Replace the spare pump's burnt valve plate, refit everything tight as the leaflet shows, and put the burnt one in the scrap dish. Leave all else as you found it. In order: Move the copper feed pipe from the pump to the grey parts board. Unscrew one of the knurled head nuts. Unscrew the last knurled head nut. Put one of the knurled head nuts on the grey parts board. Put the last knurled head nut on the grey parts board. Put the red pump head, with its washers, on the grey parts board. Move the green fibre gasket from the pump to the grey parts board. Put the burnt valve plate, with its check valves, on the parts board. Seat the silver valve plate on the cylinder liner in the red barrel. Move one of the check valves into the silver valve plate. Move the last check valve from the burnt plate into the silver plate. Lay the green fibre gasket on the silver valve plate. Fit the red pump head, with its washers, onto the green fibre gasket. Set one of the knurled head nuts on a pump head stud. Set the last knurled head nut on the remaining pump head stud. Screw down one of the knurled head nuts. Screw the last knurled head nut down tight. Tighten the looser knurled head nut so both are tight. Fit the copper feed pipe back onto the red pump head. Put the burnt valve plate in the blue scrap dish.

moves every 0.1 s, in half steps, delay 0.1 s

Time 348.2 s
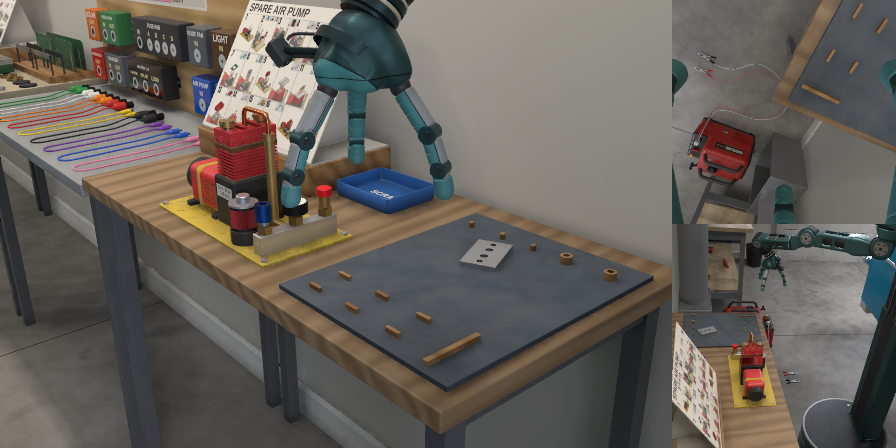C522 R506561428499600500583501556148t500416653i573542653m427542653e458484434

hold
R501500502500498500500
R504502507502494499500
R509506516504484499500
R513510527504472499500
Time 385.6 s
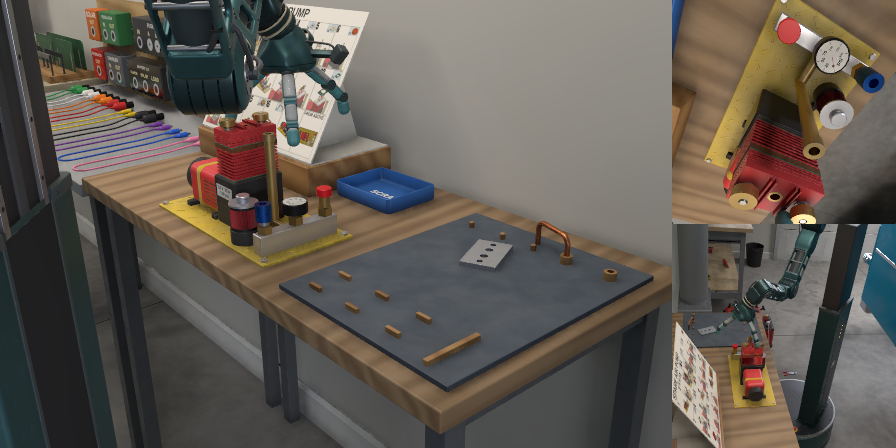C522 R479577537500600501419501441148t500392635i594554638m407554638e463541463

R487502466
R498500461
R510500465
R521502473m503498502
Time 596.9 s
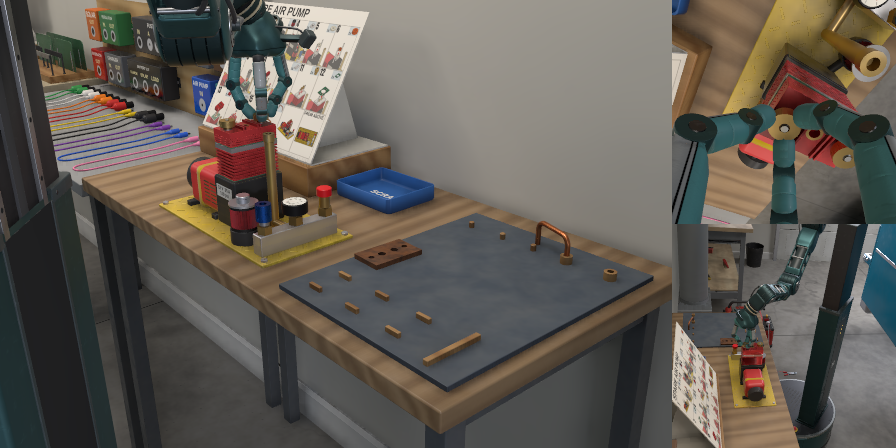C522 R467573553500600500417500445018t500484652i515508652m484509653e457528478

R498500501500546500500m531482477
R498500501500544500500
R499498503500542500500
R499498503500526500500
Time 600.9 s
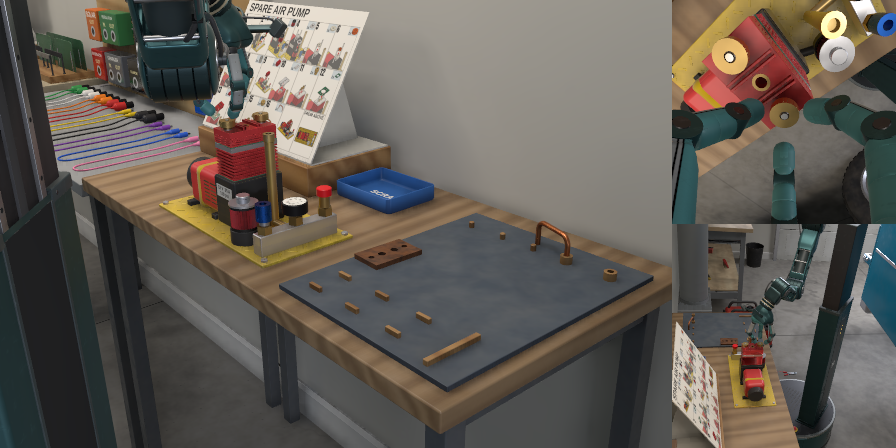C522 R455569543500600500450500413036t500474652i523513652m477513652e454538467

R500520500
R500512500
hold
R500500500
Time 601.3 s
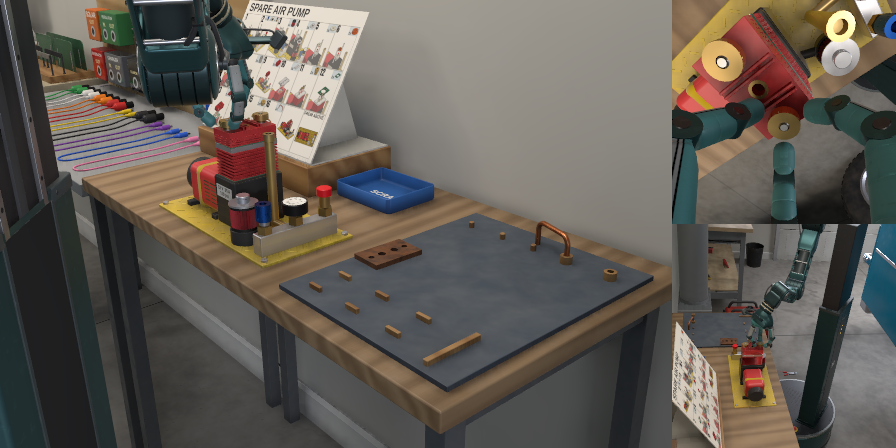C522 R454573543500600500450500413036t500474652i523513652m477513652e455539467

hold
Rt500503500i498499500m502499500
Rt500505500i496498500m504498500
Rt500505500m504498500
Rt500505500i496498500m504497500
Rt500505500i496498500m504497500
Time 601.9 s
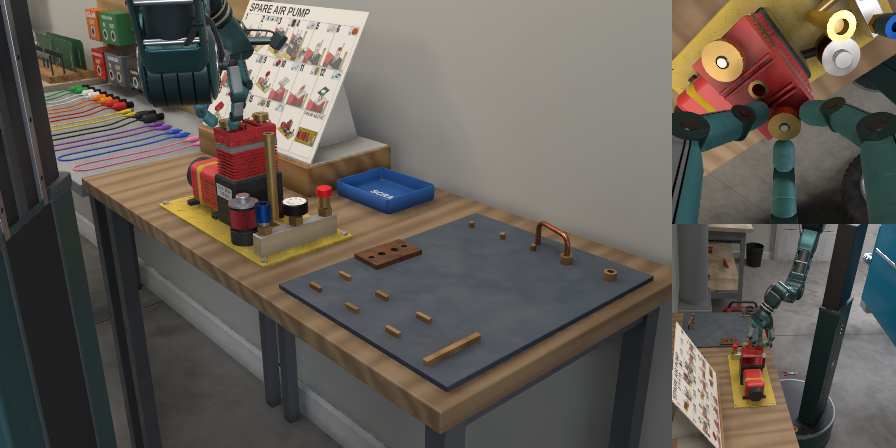C522 R454573543500600500450500413026t500479652i519511652m481511653e455539467

Rt500505500i496498500m504497500
Rt500499500i496498500m502499500
Rt500505498i495497498m506497497
Rt500514493i483490490m518490490
Rt500523488i474485482m527484482
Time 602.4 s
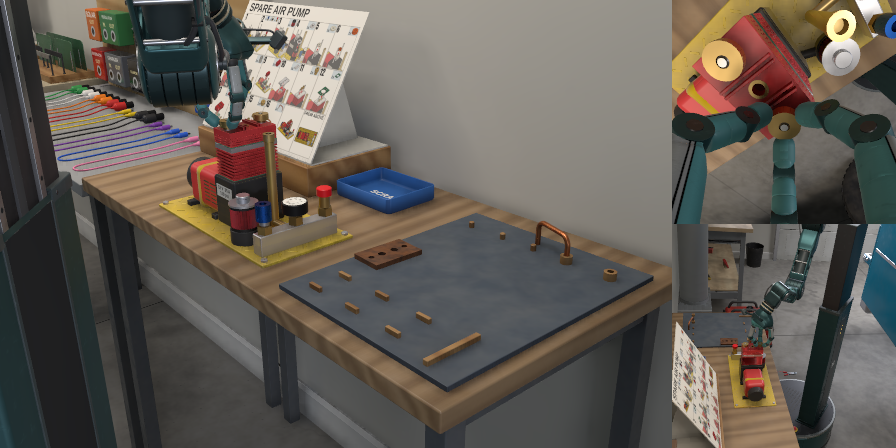C522 R454573543500600500450500413020t500482652i516509652m483510652e455539467

Rt500522488i474485482
Rt500517491i479488486m521487486
Rm521488487
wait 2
R501498497500518500500
R501498497500536500500
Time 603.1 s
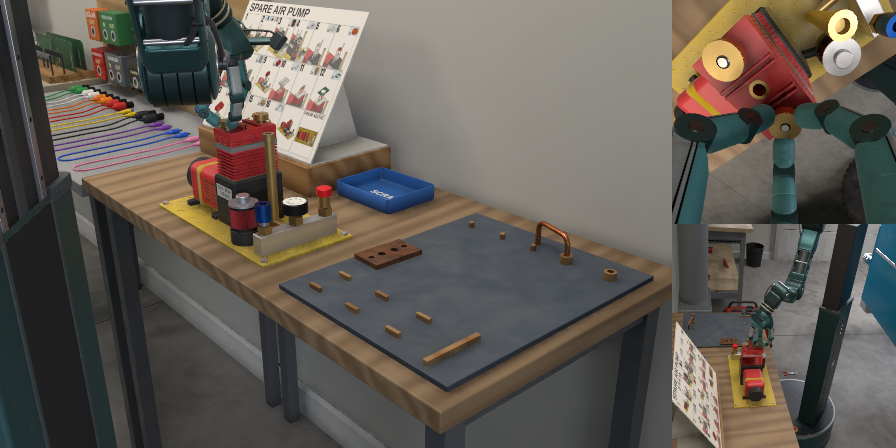C522 R454573543500600500449500414019t500483652i516509652m484509652e454538467

R501498497500544500500
R499498498500544500500
R499498498500544500500t500519490i476486484m524486484
R499498498498544501500t500522488i473484481m527485482
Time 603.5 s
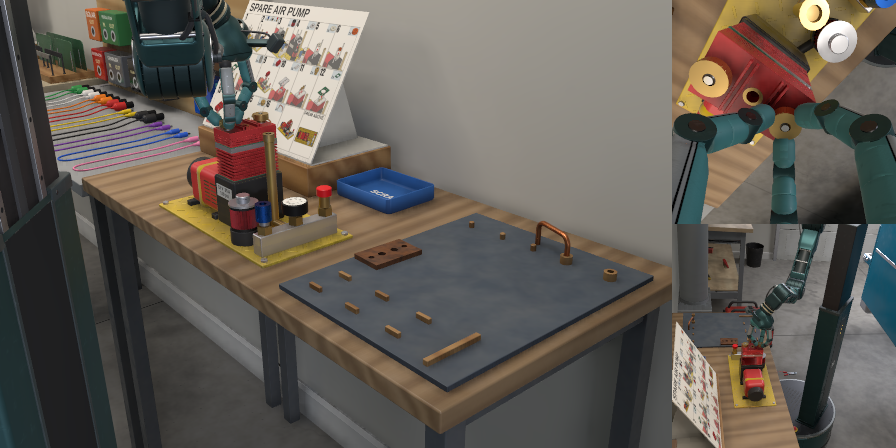C522 R454573543500600501427500432019t500483652i516509652m485509652e453537469

R499498498498544501500t500524486i471483478m529483479
R499498498499544498500
R499498498499544498500i471483478
R499498498500540500500i470482478
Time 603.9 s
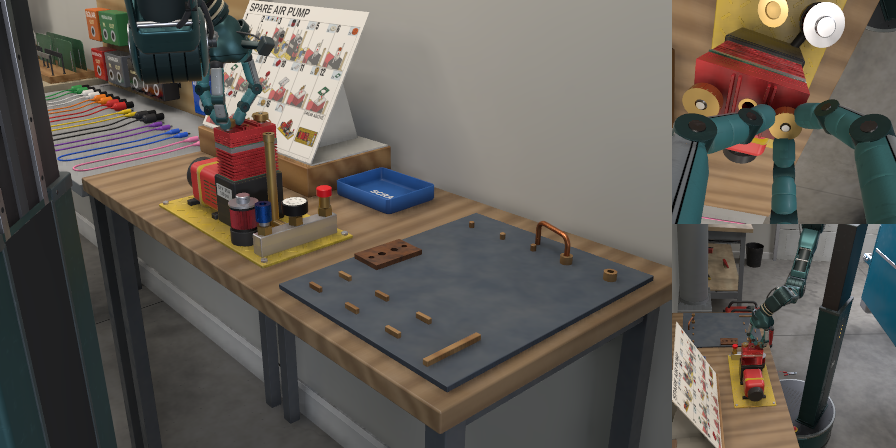C522 R454573543500600500409500460018t500484652i516509652m485509652e451533473

R499498498500526500500
hold
hold
hold
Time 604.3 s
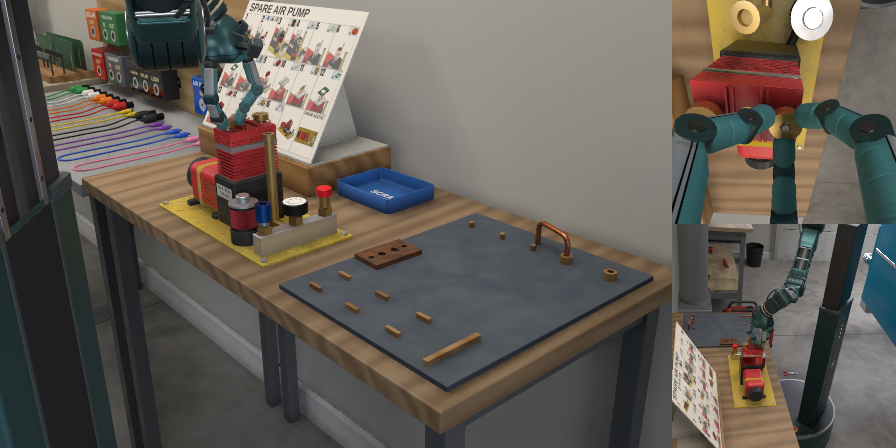C522 R455573543501600500402501478018t500484652i516509652m485509652e450530476

hold
Rt500512494i484490491m516491491
Rt500501500i499500500m501500500
Rt500499500i501500500m499500500
Rt500499500i501501500m499501500
Rt500499499i501501499m499501499
Rt500498499i502501499m498501499
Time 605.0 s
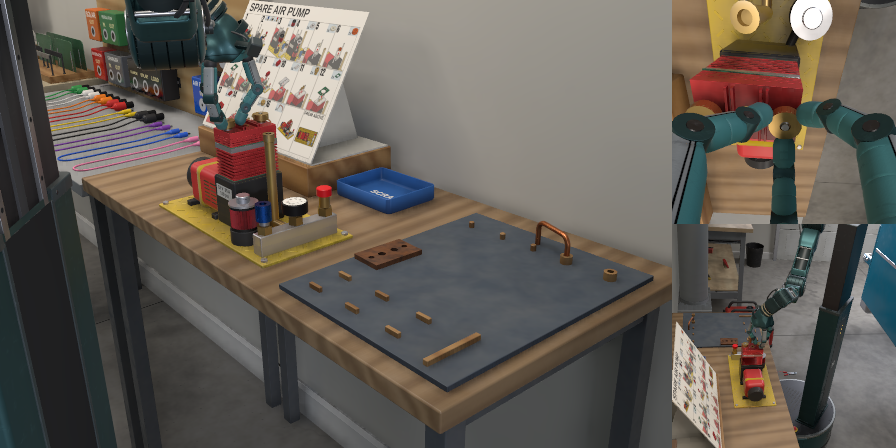C522 R454573543500600500402501478024t500480652i518510652m482510652e450530476

Rt500494500i505503500m495503500
Rt500493500
Rt500495501
hold
hold
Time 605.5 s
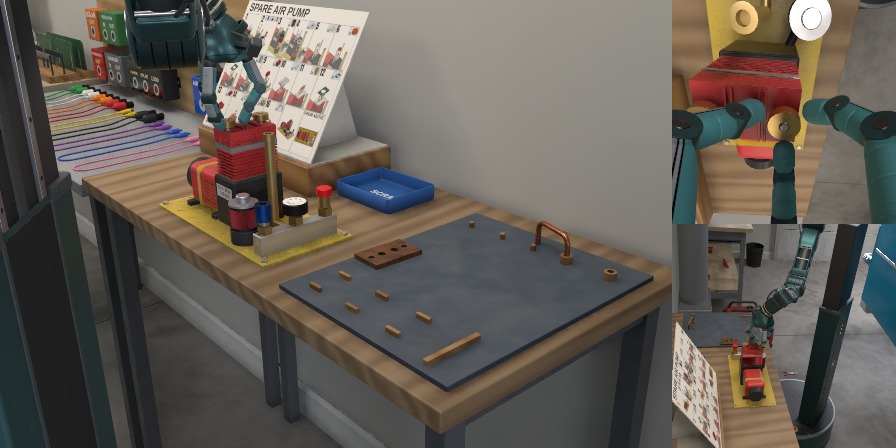C522 R454573543500600500402501478036t500473653i523513652m478513652e450530476

hold
R500500500500484500500
R500500500500470500500
R502500499500464500500
R502500499500464500500
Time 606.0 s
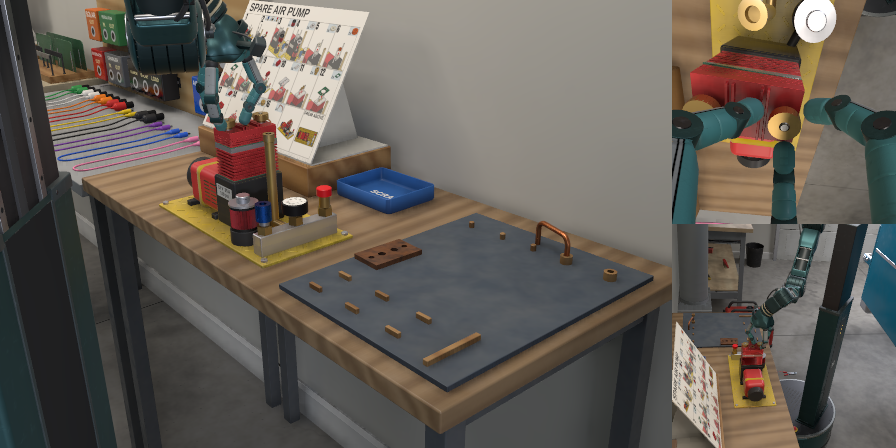C522 R454573543500600500407500464036t500473653i523513652m478513652e450532474

R500500500500464500500
R500500500500464500500
R499500498500464500500
R500500500500464500500
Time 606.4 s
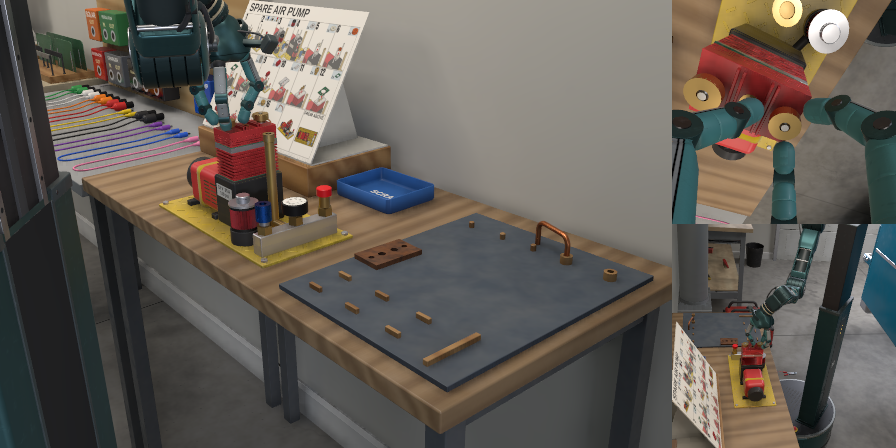C522 R454573543501600500420500440036t500473653i523513652m478513652e452535470

R502500499501464502500
R502498499501464502500
R500500500500464500500
R500500500502468499500
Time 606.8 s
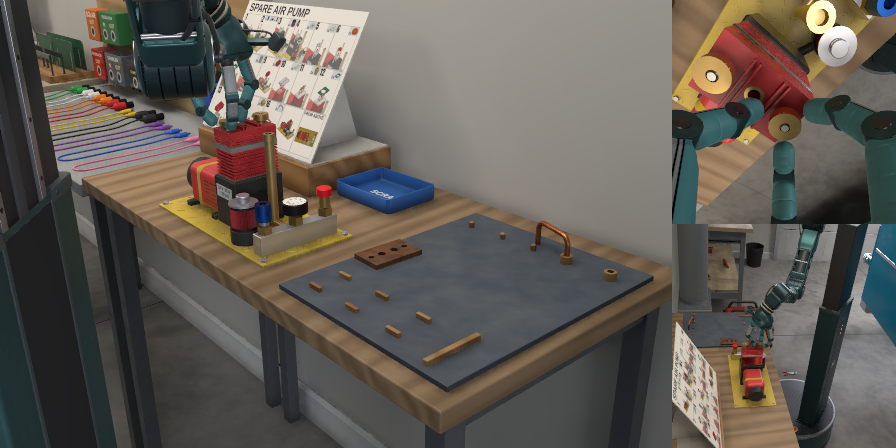C522 R455573543500600500440500420036t500473653i523513652m478513652e454538468

R500500500502480499500
hold
hold
Rt500504500i498499500m502499500
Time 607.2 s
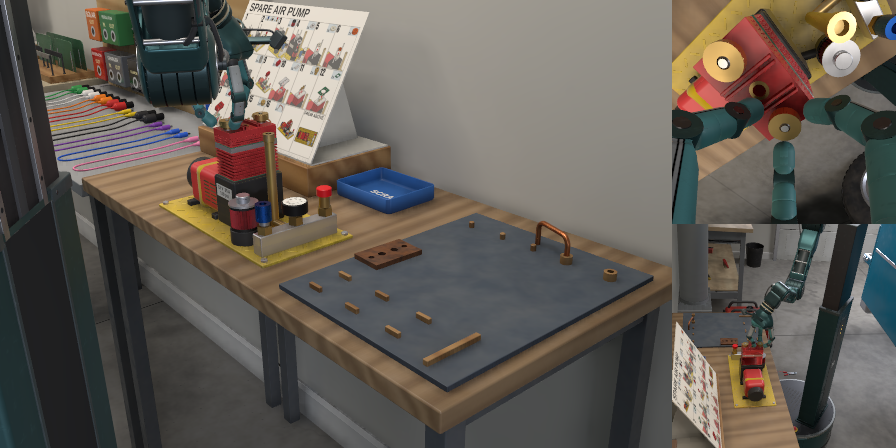C522 R455573543501600500450501413036t500473653i523513652m478513652e455539467

Rt500506500i496498500m504498500
Rt500506500
Rt500506500i496498500m504498500
Rt500501499i496498500m504498500
